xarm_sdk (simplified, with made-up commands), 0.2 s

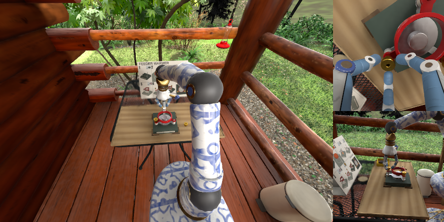R 556 56 846, 1 -1 -100, -42 91 -1, 31, tips 0 -24 147, 21 12 146, -20 12 147. Camera 19 137 1378, 67 -12 -73, -18 -98 0
arm.set_servo_cartesian([556.2, 56.3, 846.2, -179.2, 0.4, -155.4])
arm.set_gripper_position(188)
arm.move_thumb(0.0, -23.8, 146.6)
arm.move_index(20.8, 11.7, 146.3)
arm.move_middle(-20.4, 11.7, 146.9)

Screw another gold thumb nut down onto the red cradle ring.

arm.set_servo_cartesian([556.2, 55.6, 845.4, -179.2, -0.3, -124.9])
arm.set_gripper_position(185)
arm.move_thumb(0.0, -22.8, 146.6)
arm.move_index(20.9, 11.7, 146.2)
arm.move_middle(-19.9, 11.6, 146.8)
